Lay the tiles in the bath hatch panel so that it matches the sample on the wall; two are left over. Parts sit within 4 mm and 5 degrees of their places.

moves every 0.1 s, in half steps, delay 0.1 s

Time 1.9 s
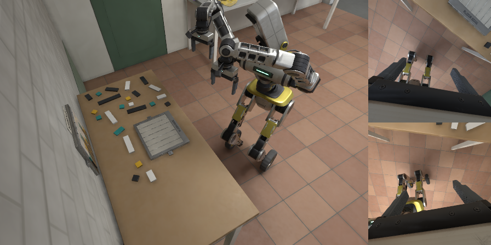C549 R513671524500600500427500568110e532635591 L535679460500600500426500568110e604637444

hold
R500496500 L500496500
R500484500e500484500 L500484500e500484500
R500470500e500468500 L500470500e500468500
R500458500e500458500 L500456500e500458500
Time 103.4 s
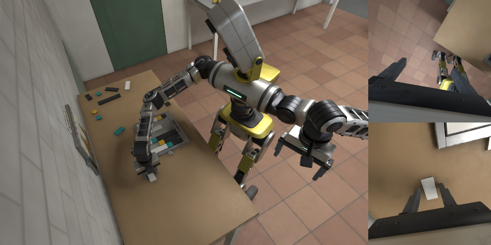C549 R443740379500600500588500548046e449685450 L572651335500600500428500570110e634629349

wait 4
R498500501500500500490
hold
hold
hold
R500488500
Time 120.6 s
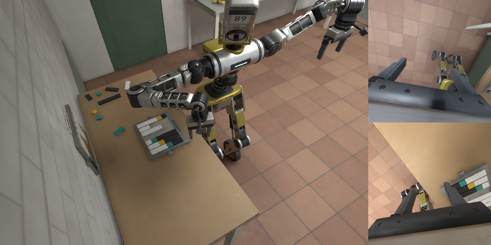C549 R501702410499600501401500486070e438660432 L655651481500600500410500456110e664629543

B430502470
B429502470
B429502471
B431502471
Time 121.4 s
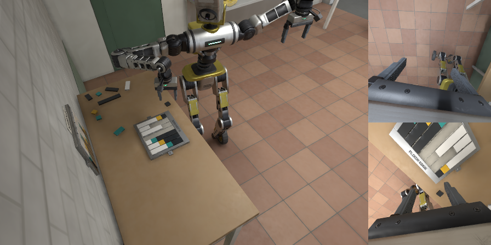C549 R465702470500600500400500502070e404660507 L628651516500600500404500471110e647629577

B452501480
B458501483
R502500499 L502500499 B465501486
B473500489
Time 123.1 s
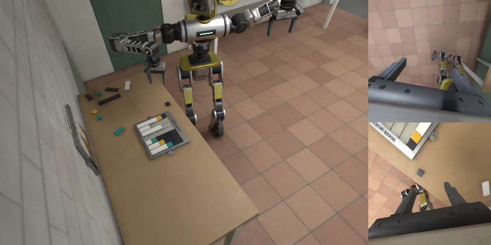C549 R448702505500600500401499513070e392660548 L616651533500600500402500482110e641629591

L498500496 B526498444
R498500501 B530498436
B532498429
B534498426
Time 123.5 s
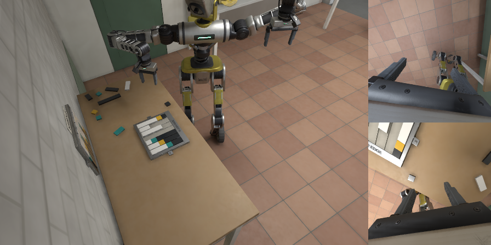C549 R434702507500600501405499531070e388660558 L604651502500600500400500501110e640628560

R498500501 B534498426
B533498428
B530498433
B527498441
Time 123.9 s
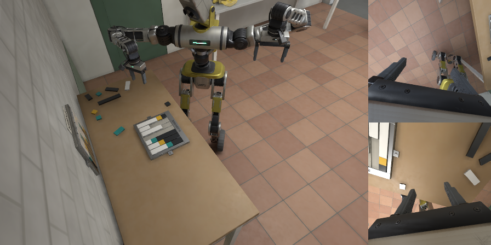C549 R419702513500600501414500552070e385660573 L583651470500600500403500522110e631628519

R500500500 B522499451
B516499463
R502500499 B510500477
L502500504 B504500491
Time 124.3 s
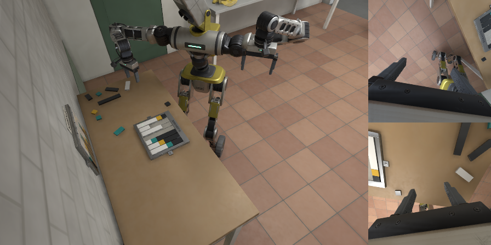C549 R410702518500600501422500563070e385660583 L567651453500600500406500535110e620628493

L504500503
hold
hold
hold
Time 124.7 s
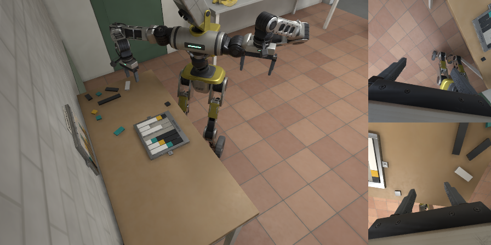C549 R410702518500600501422500563070e385660584 L567651453500600500407500536110e619629490

R486506503500500500476
R466512508
R436524515
R409536519
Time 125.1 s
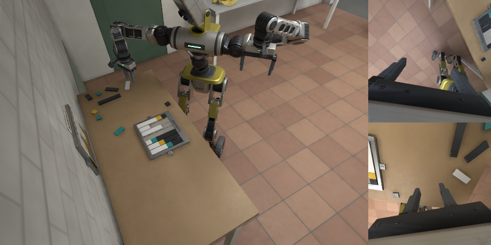C549 R406703519500600501422500563046e386659587 L567651453500600500407500536110e619629490

R388542523
R378546526
R377546526
R375546527
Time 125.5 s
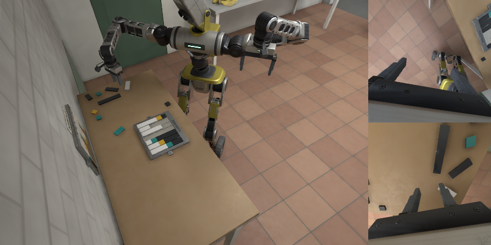C549 R381713524501600501423500563046e389655595 L567651453500600500407500536110e619629490

R374548526499498503500
R378550524
R384554523
R396554521
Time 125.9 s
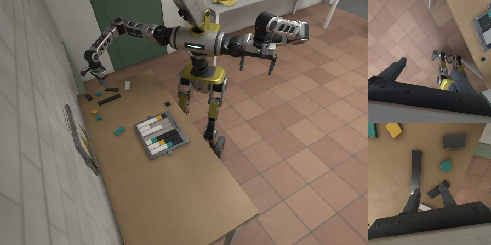C549 R354724530500600501422500563046e388656593 L567651453500600500407500536110e619629490

R424544514
R454528507
R480512501
hold
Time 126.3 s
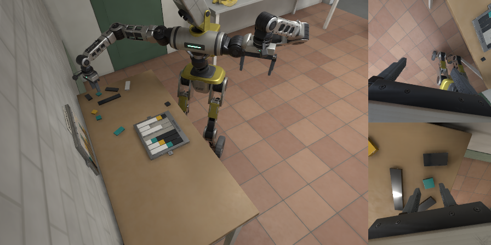C549 R340731533500600501422500562046e386661587 L567651453500600500407500536110e619629490

hold
hold
R500500500
hold
R502510499
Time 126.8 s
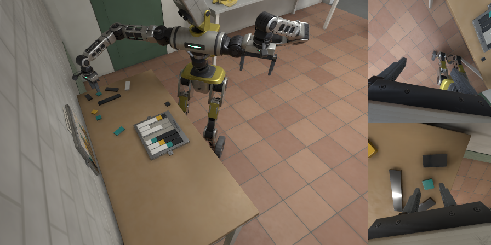C549 R340732533500600501422499562046e385661586 L567651453500600500407500536110e619629490

R506526499
R506538499499498498500
R504538498
R502526499500500500500
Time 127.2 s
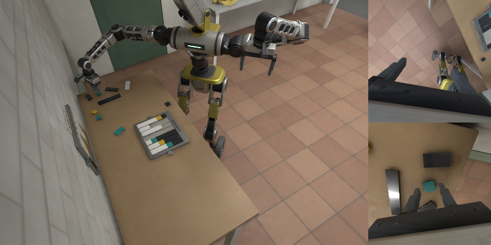C549 R341738533500600500421500562046e385662586 L567651453500600500407500536110e619629490

R501514502
R500506500500500500477
hold
hold
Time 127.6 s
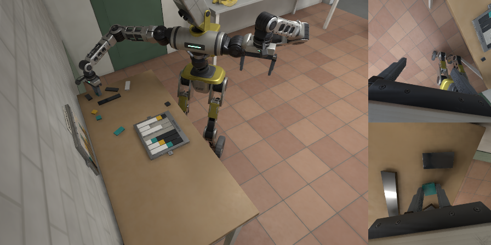C549 R341740533500600500422500562031e385663585 L567651453500600500407500536110e619629490

hold
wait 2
R500486500500500500490
R502472499
R513460491500502500500
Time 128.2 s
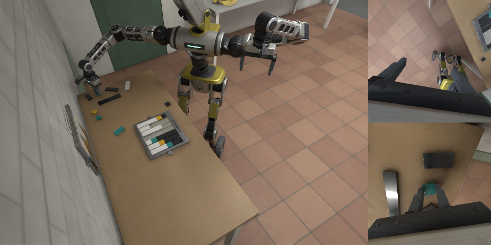C549 R341738533500600500421500562029e385663585 L567651453500600500407500536110e619629490

R530454480500504500500
R559460461500506500500
R584474444500508500500
R604488432502510499500
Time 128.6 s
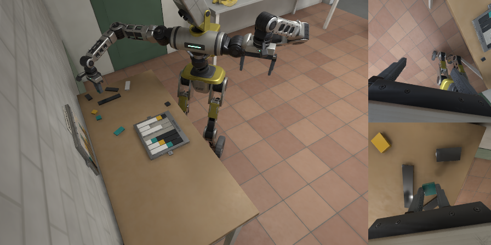C549 R347731528500600500423500564029e386660587 L567651453500600500407500536110e619629490

R614496424501512497500
R616498423499512498500
R616500423499512498500
R616500423500512500500e488526437
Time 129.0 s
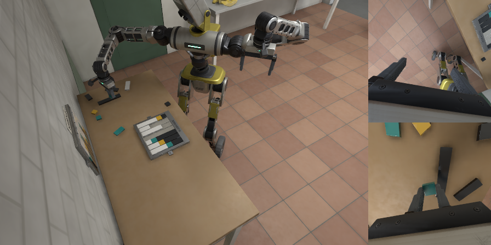C549 R374729511500600501429499571029e384664582 L567651453500600500407500536110e619629490

R616500423500512500500
R615500422500512500500
R617502425501512497500
R616500423499512498500
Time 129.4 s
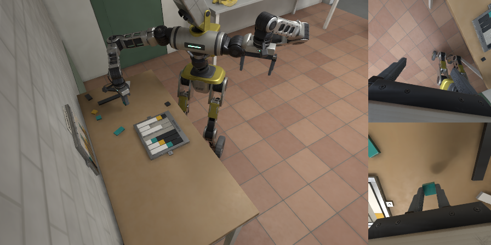C549 R399729494500600501436499577029e383670566 L567651453500600500407500536110e619629490

R616500423500512500500
R616500423500512500500
R616502423500512500500e544524384
R616504423499512498500e555520387
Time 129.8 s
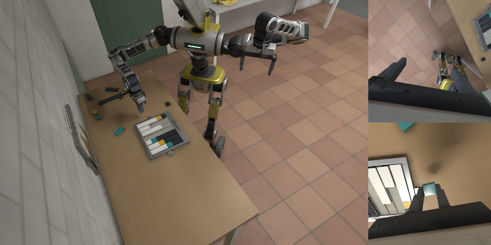C549 R424729477500600501443499582029e387679542 L567651453500600500407500536110e619629490

R614508424497512499500e565518393
R608514430498512501500
R596518438500510500500
R571520455499506498500
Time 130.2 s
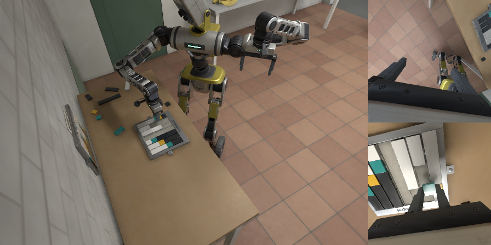C549 R448731461500600501451499587029e401683519 L567651453500600500407500536110e619629490

R542518472497504499500
R518510487
hold
R500500500
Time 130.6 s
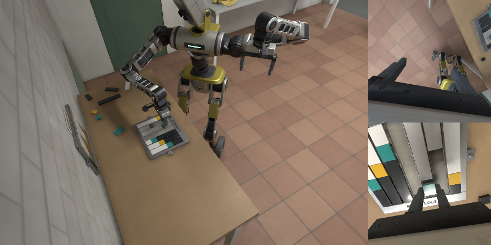C549 R456734456500600500453500588029e410685511 L567651453500600500407500536110e619629490

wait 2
R499502498
R500506496502502499500
R500508496
R498508496
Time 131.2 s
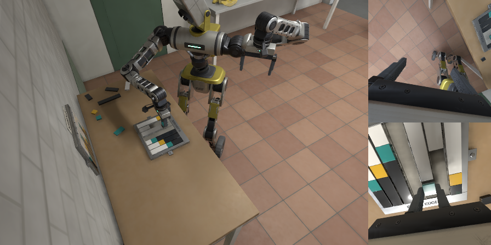C549 R456735455500600501453499589029e410685511 L567651453500600500407500536110e619629490

R494506496
R491506496
R492512497
R497516499
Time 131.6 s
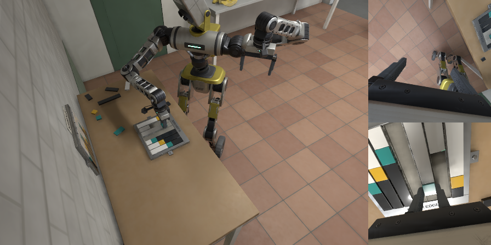C549 R455736455500600501453499588029e410686511 L567651453500600500407500536110e619629490

hold
R500502500
hold
hold
R500502500500500500510
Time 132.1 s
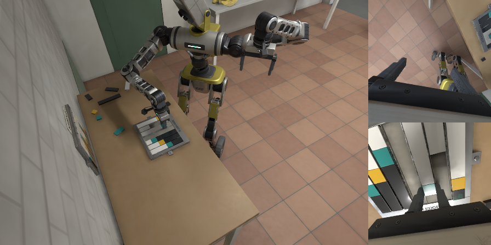C549 R455738455500600501453500589029e410686511 L567651453500600500407500536110e619629490

R500502500500500500509
R500502500
hold
R500494500
R500480500
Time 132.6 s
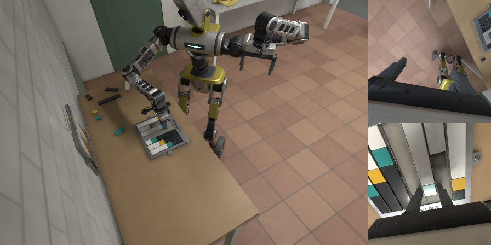C549 R455738455500600501453500589038e410687511 L567651453500600500407500536110e619629490

R499468507500500500508
R500464522500498500500
R503468550500496500500e472488521
R507476584500494500500e461494538
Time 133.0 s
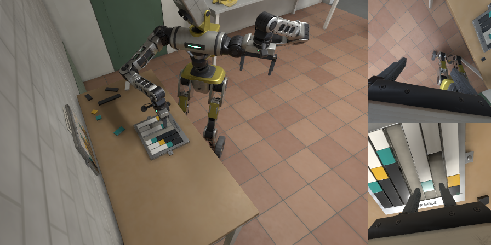C549 R455734456500600501453500588046e409685512 L567651453500600500407500536110e619629490

R508488613500492500500e455504552
R509498628500490500500e455510561
R509504628502490499500
R508508622502492499500
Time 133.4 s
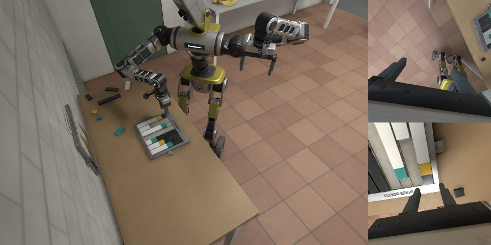C549 R456729479500600499448500585046e399685522 L567651453500600500407500536110e619629490

R506512600503492501500
R505512567
R505510536502498499500
R501504515
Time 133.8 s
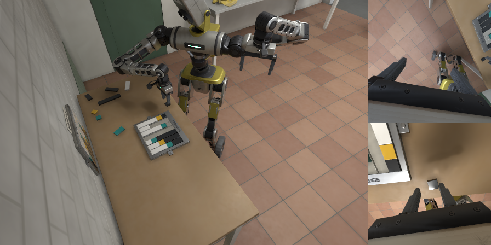C549 R458731500500600500443500582046e394687532 L567651453500600500407500536110e619629490

hold
hold
hold
R501518497500496500500
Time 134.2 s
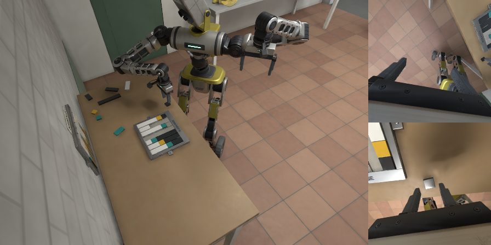C549 R458732502500600500443500582046e394687534 L567651453500600500407500536110e619629490

R501536497
R502540499500498500500
R500534500
R500520500
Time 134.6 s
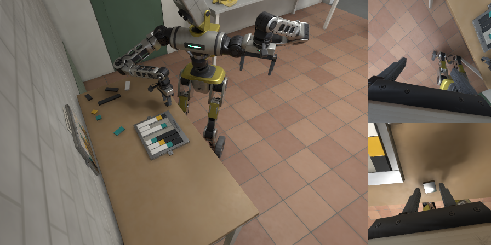C549 R458738501500600501442500581046e394690535 L567651453500600500407500536110e619629490

R500510500500500500477
R500502500
hold
hold
